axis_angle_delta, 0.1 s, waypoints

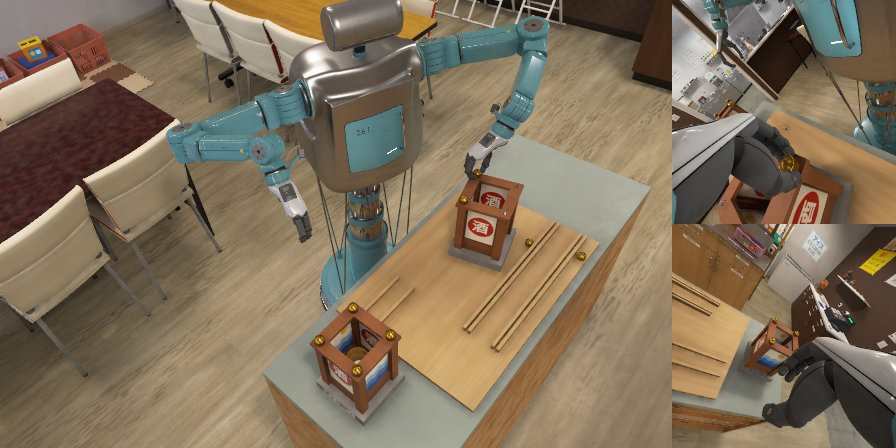R 399 -361 1156, 0 0 -100, 100 0 0, 46, tips 15 16 124, 21 77 125, 5 77 125. L 359 220 1055, 0 1 -100, -9 100 1, 21, tips 16 -28 124, 24 -64 125, 7 -65 125. Base. Camera 1280 -565 2101, -65 22 -73, 42 90 -10

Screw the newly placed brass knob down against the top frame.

right position: 0.1 0.0 0.0; rotation: -0.71 0.23 0.66 0.2; gripper: 4.6; thumb: 0.0 -0.1 0.0; index: 0.0 0.0 0.0; middle: 0.0 0.0 0.0
left position: 0.1 0.0 0.0; rotation: 0.00 0.02 -1.00 17.0; gripper: 0.5; thumb: 0.0 -0.6 -0.1; index: -0.1 0.3 -0.1; middle: -0.1 0.3 -0.1
base: 0.0 0.0 0.0
